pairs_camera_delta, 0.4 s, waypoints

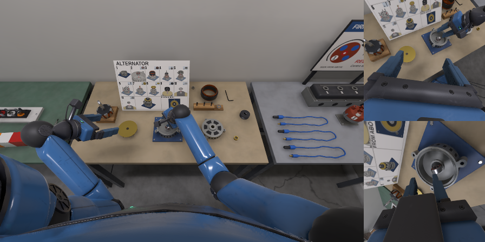R -82 0 884, -35 14 93, 55 83 8, 38. L -302 13 657, 42 -10 90, 80 51 -31, 94. Base. Camera 848, 0 -54 -84

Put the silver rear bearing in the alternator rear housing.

R: position x=-4 y=+4 z=-7 rotation rx=-0.9 ry=+10.6 rz=-12.4 | L: position x=+0 y=+0 z=+0 rotation rx=-0.2 ry=+0.1 rz=+0.5
